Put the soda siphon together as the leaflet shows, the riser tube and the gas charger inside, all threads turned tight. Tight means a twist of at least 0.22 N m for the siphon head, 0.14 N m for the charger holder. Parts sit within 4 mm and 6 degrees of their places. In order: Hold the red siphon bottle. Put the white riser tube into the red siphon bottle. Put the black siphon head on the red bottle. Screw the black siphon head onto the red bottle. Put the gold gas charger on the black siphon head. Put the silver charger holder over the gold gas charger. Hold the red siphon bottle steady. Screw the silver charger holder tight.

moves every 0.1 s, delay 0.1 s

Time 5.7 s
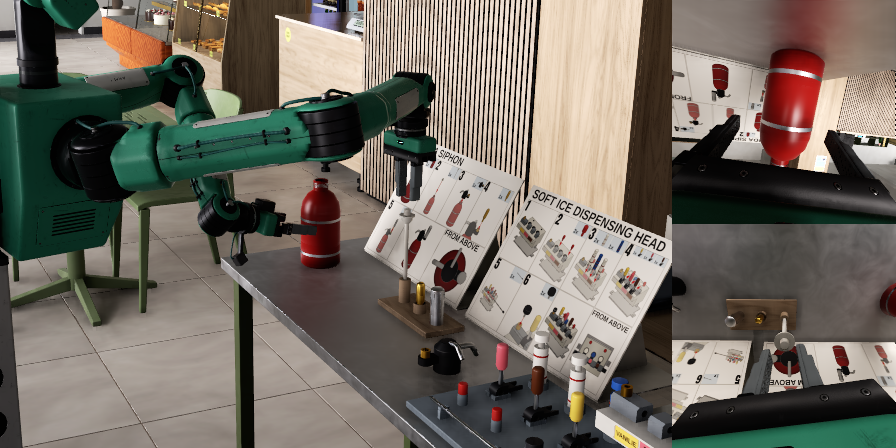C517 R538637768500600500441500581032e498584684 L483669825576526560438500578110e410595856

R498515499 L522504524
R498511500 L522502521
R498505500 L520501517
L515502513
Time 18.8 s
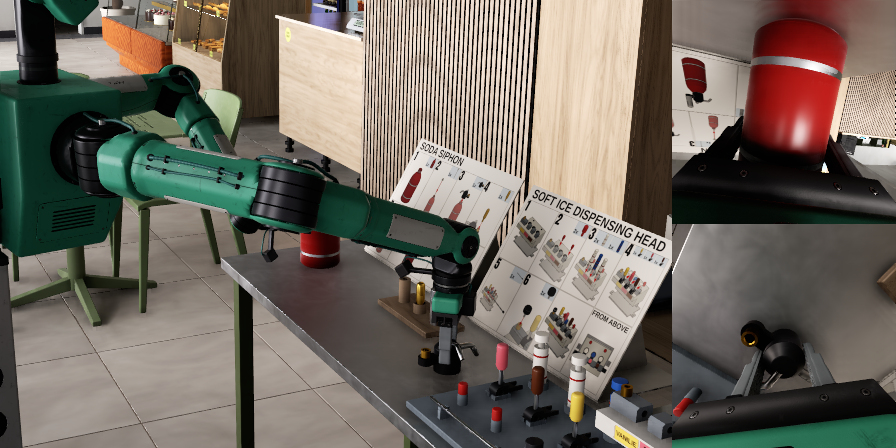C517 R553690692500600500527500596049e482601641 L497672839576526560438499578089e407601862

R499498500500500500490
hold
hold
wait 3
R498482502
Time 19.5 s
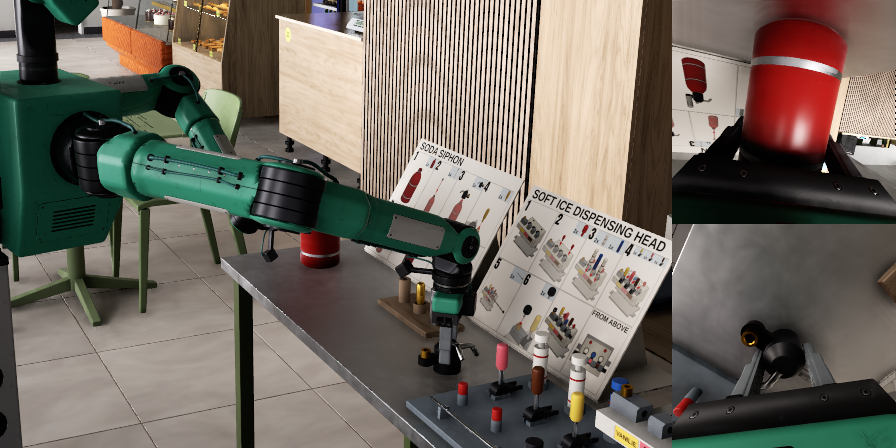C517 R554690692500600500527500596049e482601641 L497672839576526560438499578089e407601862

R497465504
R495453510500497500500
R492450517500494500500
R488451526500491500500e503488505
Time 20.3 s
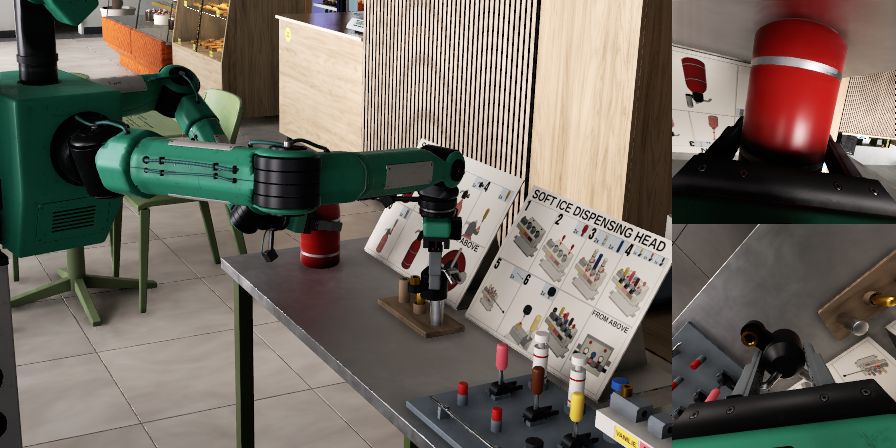C517 R547658709500600500506500600049e482594641 L497672839576526560438499578089e407601862

R479472546500484500500
R479474547500484500500
R479476548500484501500
R479479548500484500500e514485531
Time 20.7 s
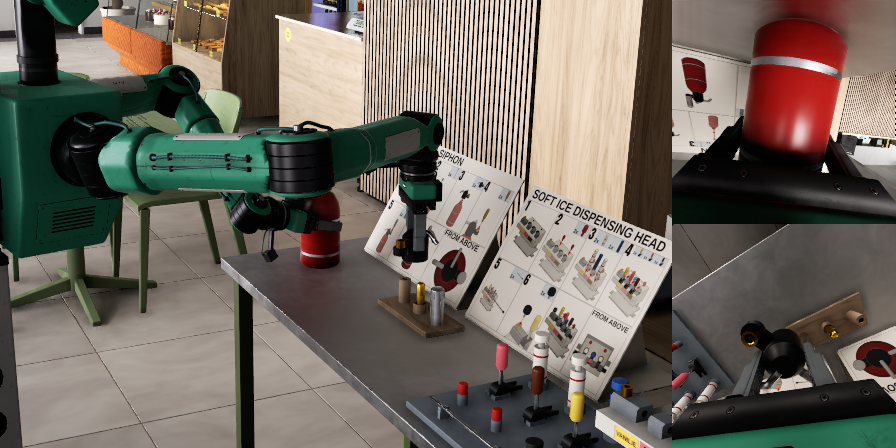C517 R539647728500600500482500598049e486590649 L497672839576526560438500578089e407601862

R478481548500484500500
R477481549500483500500
R477483550500484500500
R478485550500484500500
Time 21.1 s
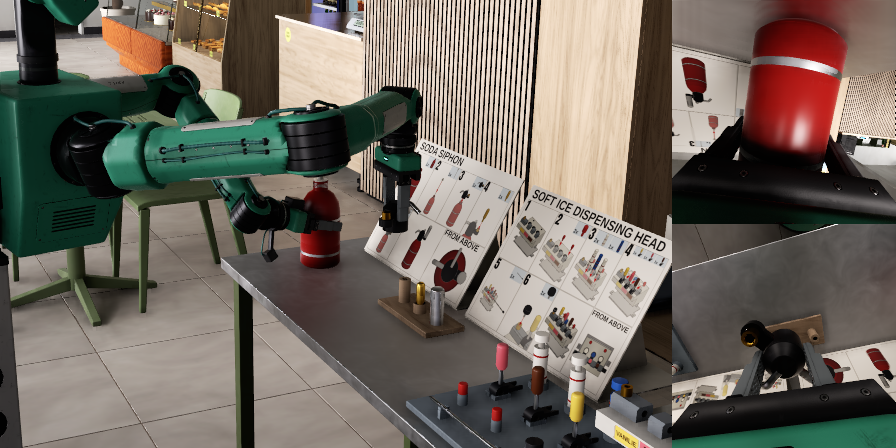C517 R530639749500600500459500591049e492584662 L497672839576526560438499578089e407601862

R478486550501484500500e510488542
R477487551501484500500e508488543
R477488551500484500500e507491546
R477489551500484500500e505493547
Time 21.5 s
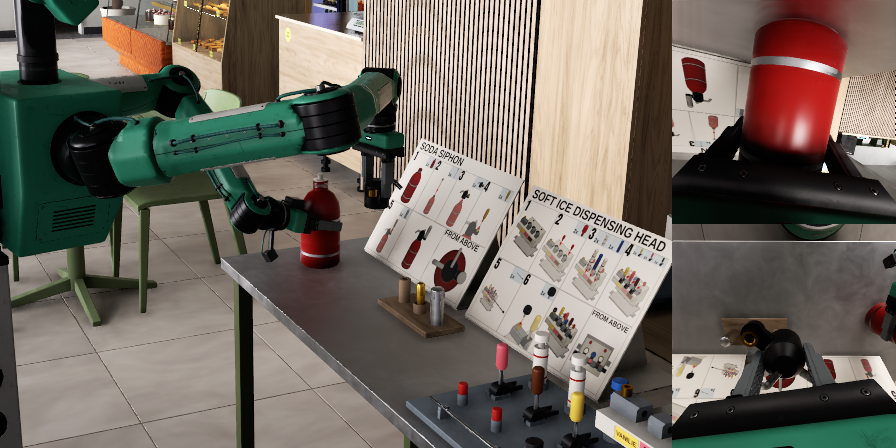C517 R521634770500600500439500579049e496579678 L497672839576526560438500578089e407601862

R477490551500484500500e503494547
R477491550500483500500e501495548
R477492551501483500500e499496549
R477492551501484500500e496496550
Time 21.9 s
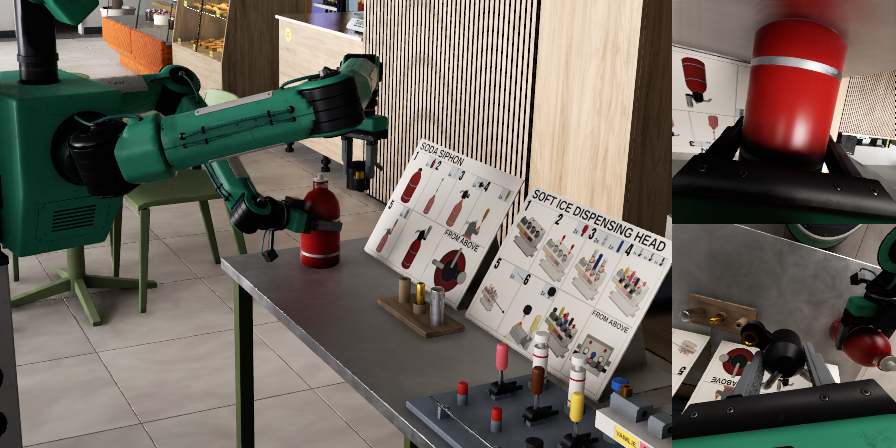C517 R513631792500600499421500562049e498576698 L497672839576526560438500578089e407601862

R477493551500484499500
R477495551500484499500
R476496552501485500500
R477497552501487500500
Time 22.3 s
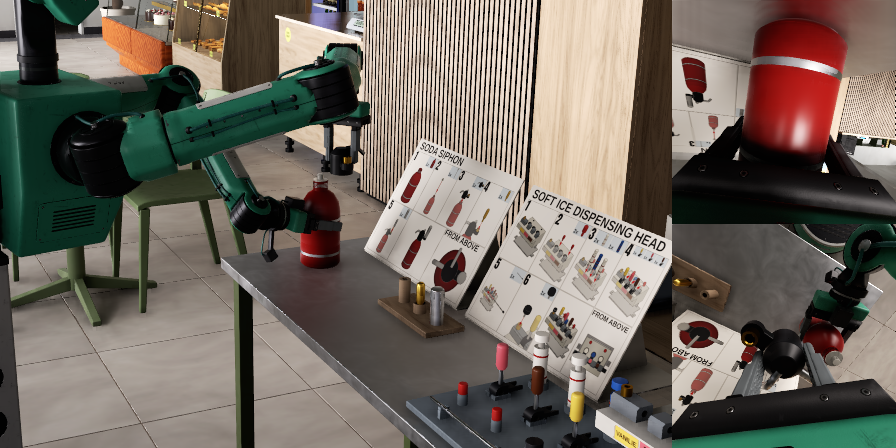C517 R504628814500600500409500542049e496575718 L497672839576526560438500578089e407601862

R477498550500489500500
R479499546500492499500
R482500538501495499500e482502540
R489500522
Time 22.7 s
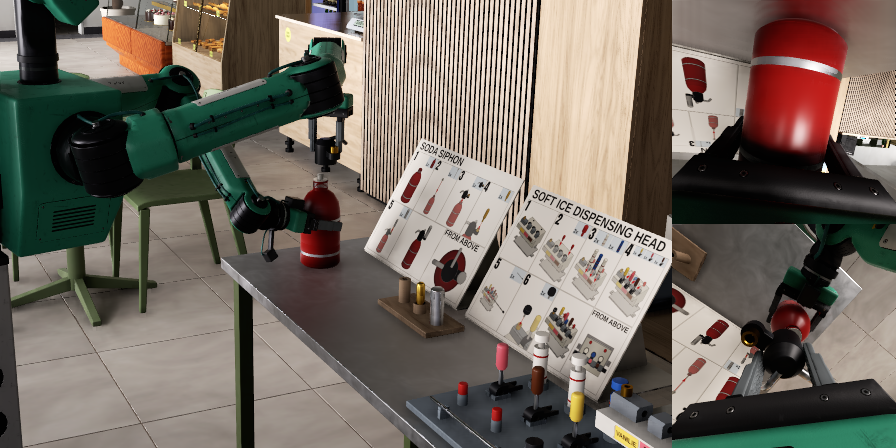C517 R495628834500600499404500528049e489576739 L497672839576526560438500578089e407601862

R496499507
hold
R500498498500500500500
R499499498
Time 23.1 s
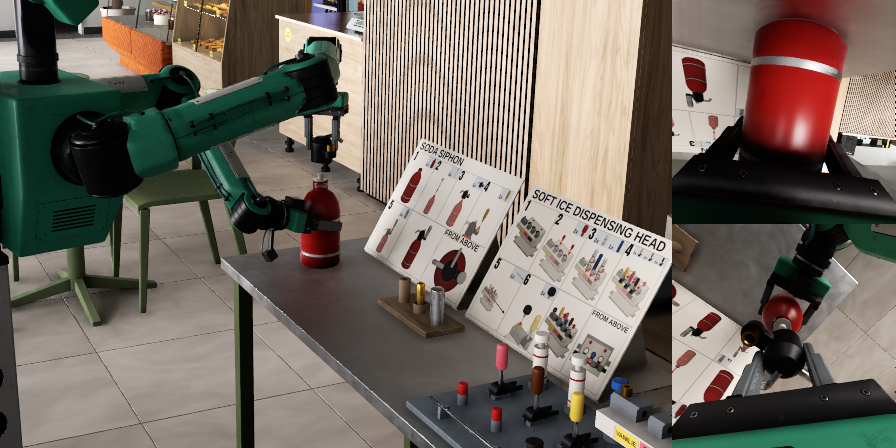C517 R494629838500600500404500528049e486576745 L497672839576526560438500578089e407601862

R497504495
R497509491
R498514491
R498517494
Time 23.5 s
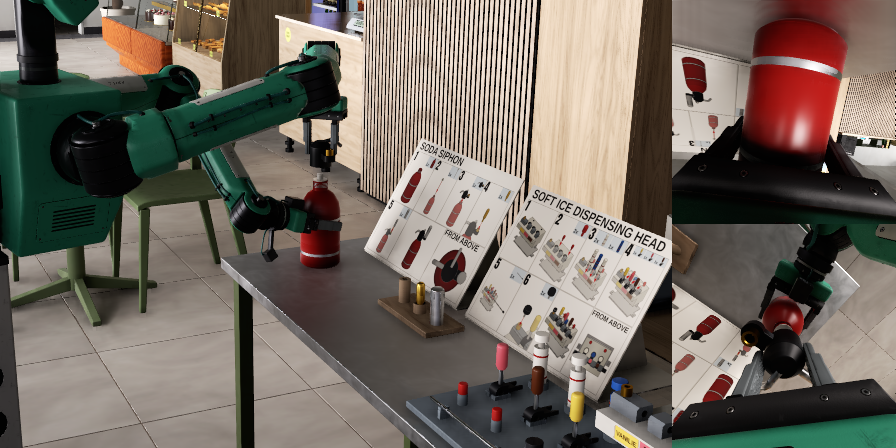C517 R493631836500600500404500527049e488577743 L497672839576526560438500578089e407601862

R498518497
R498515499
R499512499
R498510499
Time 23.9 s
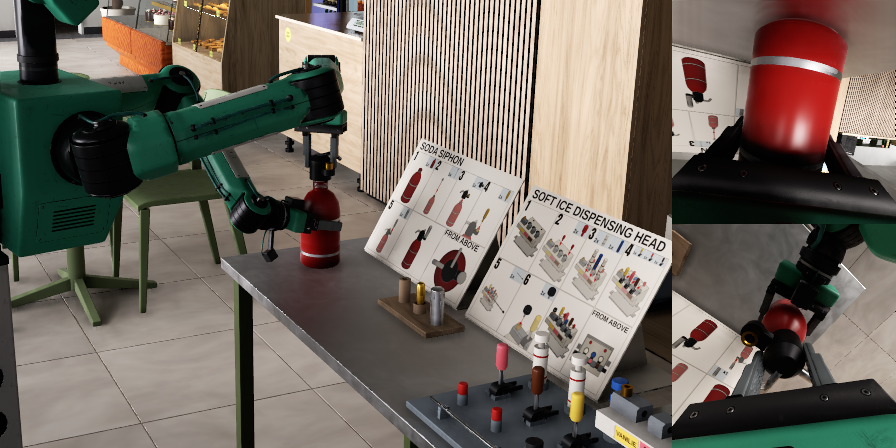C517 R493639835500600500404500527049e489580742 L497672839576526560438500578089e407601862

R499506499
hold
hold
hold
R499499499500522500500
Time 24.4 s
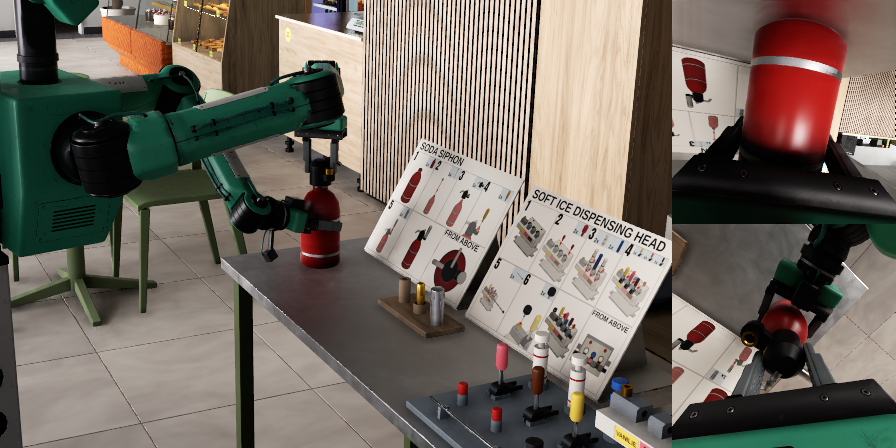C517 R493641835500600500404500527049e490582742 L497672839576526560438499578089e407601862

R499499499500544500500e498497503
R499499499500554500500
R499499499500555500500
R499499499500555500500e496492505
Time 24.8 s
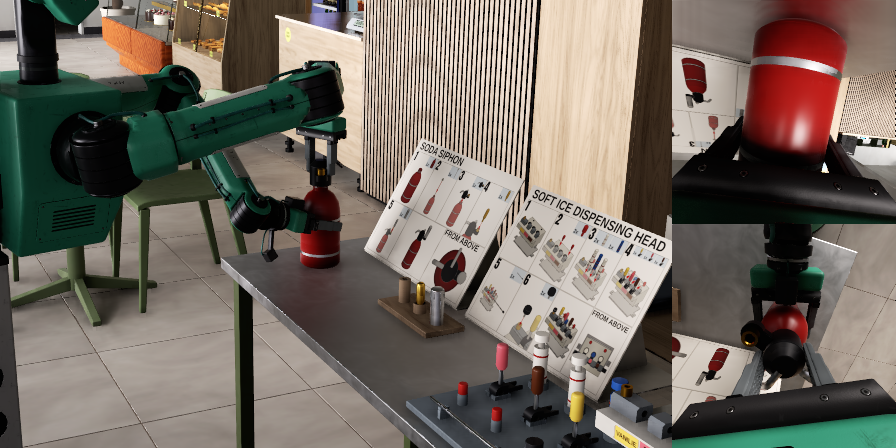C517 R493641835500600500429500571049e489580742 L497672839576526560438499578089e407601861

R499499499500555500500
R499499499500555500500
R499499499500555500500
R499499499499555500500
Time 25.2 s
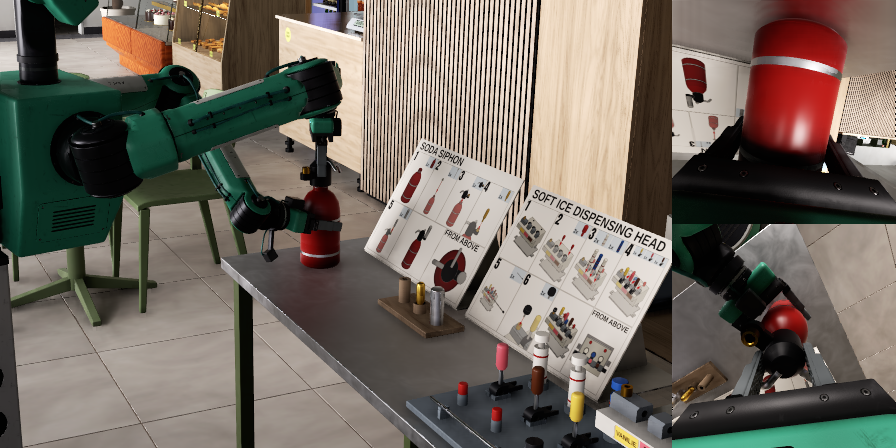C517 R493641835500600500492500600049e488577742 L497672839576526560438499578089e407601861

R499499499499555500500
R499499499499555500500e495492505
R499499499499555500500
R499500499499555500500
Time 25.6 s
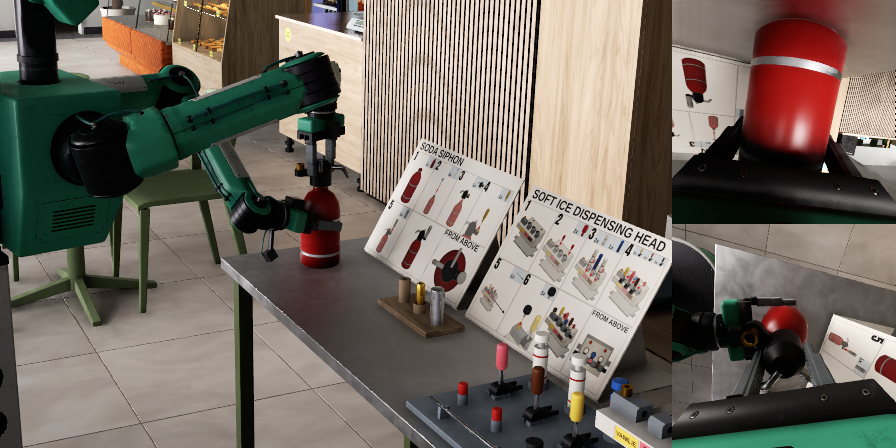C517 R493641835500600500566500575049e487574742 L497672839576526560438499579089e407601862

R499500498499554500500
R499500498499554500500e494492505
R499500499499555500500
R499500499499555500500
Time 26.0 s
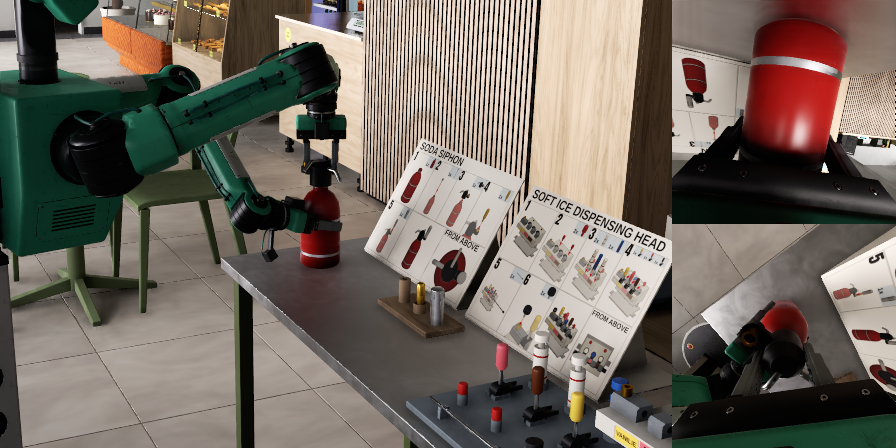C517 R493642835500600501600500496049e485570743 L497672839576526560438499578089e407601861

R499500499499555500500
R499500498500555500500
R499500498500555500500e492490506
R499500499500555500500
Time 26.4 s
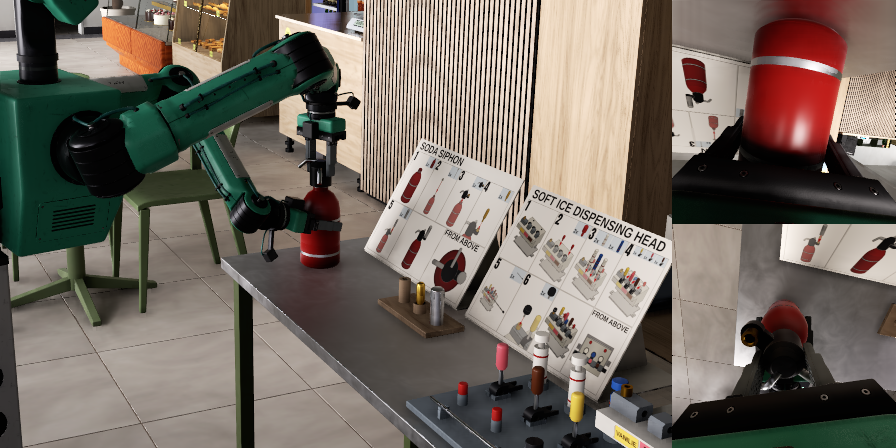C517 R493642835500600500573500432049e483566744 L497672839576526560438499578089e407601861

R499500499499555500500
R499500499499555500500e495498506
R500500499500555500500e498501504
R500500498500555500500e501504503
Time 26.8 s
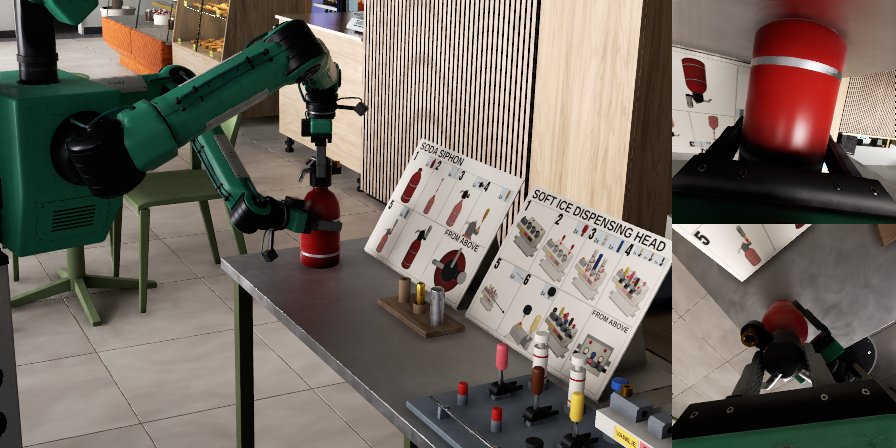C517 R493642835500600500502500400049e480561746 L497672839576526560438499578089e407601861

R499500498499555499500e501504503
R499500499499555499500
R500500499499555500500
R500500498500555500500
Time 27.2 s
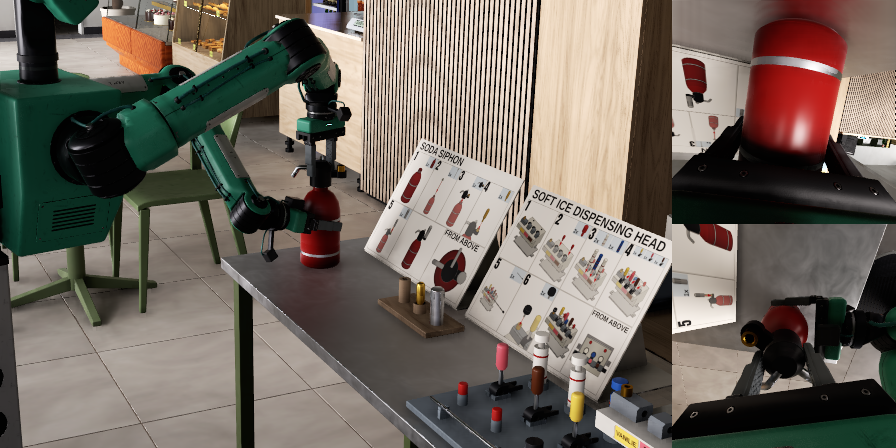C517 R493642835500600500429500429049e479560746 L497672839576526560438499579089e407601861

R500500498500551500500
R500500498499532500500
R499500499499512500500
hold
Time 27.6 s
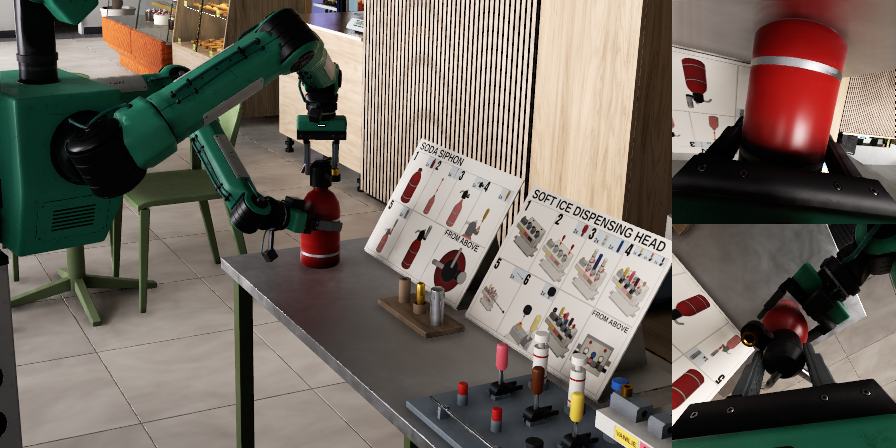C517 R493642835500600501400500496049e476557748 L497672839576526560438499579089e407601861

hold
R500500498500500500515
hold
hold
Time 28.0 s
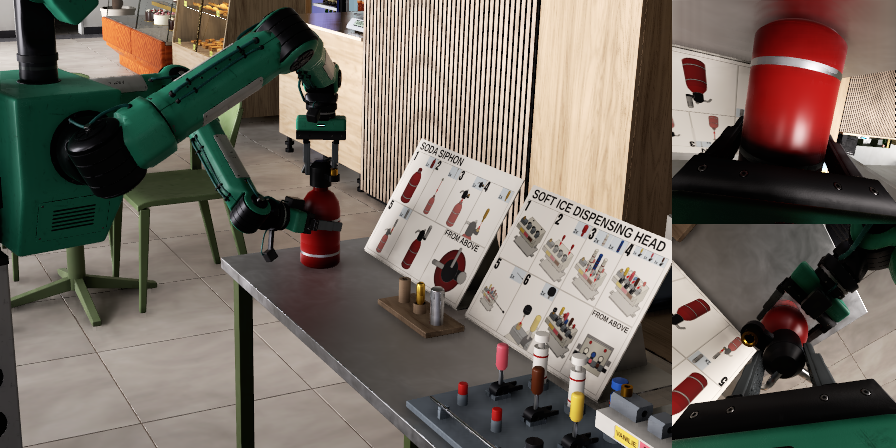C517 R493642835500600500400500501054e476556748 L497672839576526560438499579089e407601861

hold
R498495500
R498476500
R499459500500498500500
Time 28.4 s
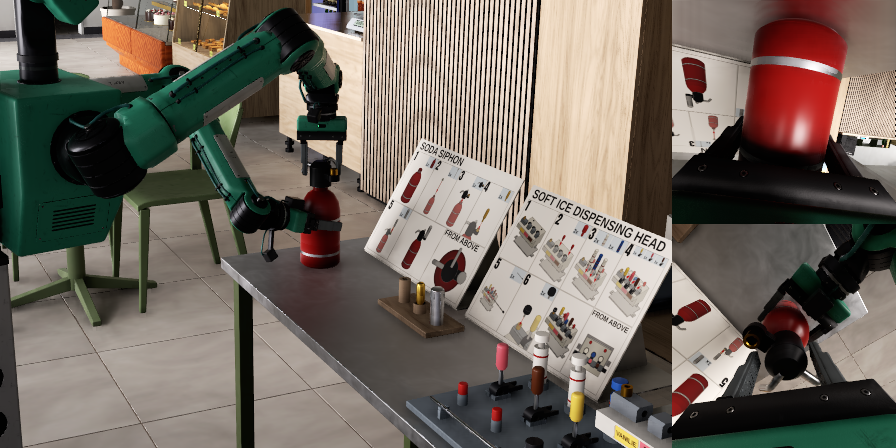C517 R494642835500600500400500501064e476556748 L497672839576526560438500578089e407601862

R499466500500488499500
R499487499500476500500
R499499500500461500500
R499500500500449500500
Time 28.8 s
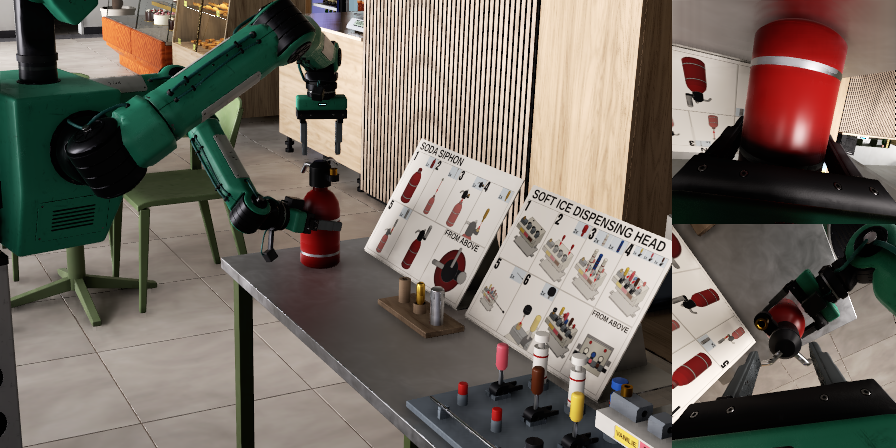C517 R493630835500600500401500484064e475553746 L497672839576526560438500578089e407601862

R498499499500444500500e508514500
R498499499500443500500
R499499500500443500500
R499499500500443500500
